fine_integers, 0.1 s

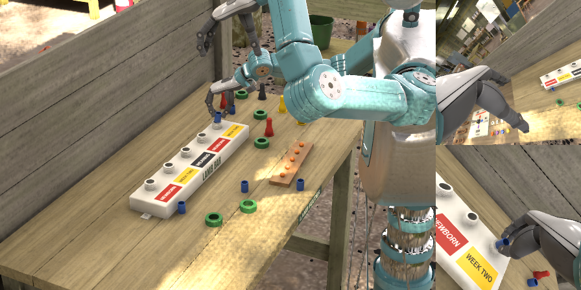R 585 -299 99, 14 -2 -99, 98 -14 14, 16, tips 15 31 125, 24 61 126, 6 62 125. L 459 251 530, 0 0 -100, -100 0 0, 96, tips 15 12 123, 21 -106 124, 4 -106 125. Base. Camera 241 1664 1087, 15 -86 -48, -99 -16 -2
58512,-29873,9918,22868,19855,1397,1604,1509,3070,12464,2429,6129,12597,611,6219,12549,45854,25053,52975,22207,-22195,53,9600,1519,1199,12309,2118,-10566,12424,410,-10620,12530,0,0,0

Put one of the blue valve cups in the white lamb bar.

58877,-29907,9400,23476,20382,422,1310,1524,3196,12500,2354,5972,12499,612,6221,12517,45840,25039,52982,22209,-22199,53,9600,1519,1199,12309,2118,-10566,12424,410,-10620,12530,-19,-18,1
